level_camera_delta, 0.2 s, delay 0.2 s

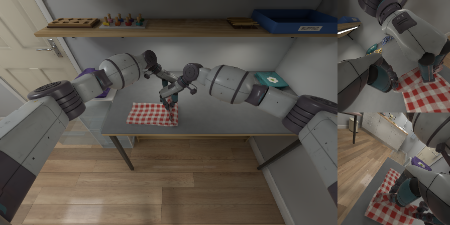R -2 567 541, -2 100 -1, -100 -2 5, 0, tips 21 44 154, 30 60 154, 4 58 153. L 15 564 660, 7 100 -1, -100 7 -2, 0, tips 23 -49 154, 31 -66 156, 5 -62 153. Base. Head 0 49. Camera 1494, 0 75 66, 100 0 0

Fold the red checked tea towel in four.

R447495501500502499500t506541480i498475487m503489494 L444497504500500497500t503460480i497529486m501510494 B500500500 E499500
